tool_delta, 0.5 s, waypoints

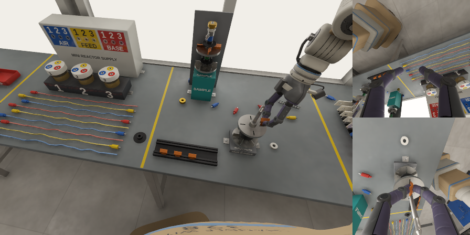R 275 419 315, -25 95 -17, -10 -21 -97, 0, tips 0 -5 145, 0 8 145. L -377 297 158, 13 97 22, -86 0 52, 33, tips 0 25 146, 0 -25 147. Base. Head -14 52. Camera 566, 0 79 61, 100 0 0

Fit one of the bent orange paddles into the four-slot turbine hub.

R504497510t500511494i500481490 L500500500500500500501t500500500i500500500 E500499
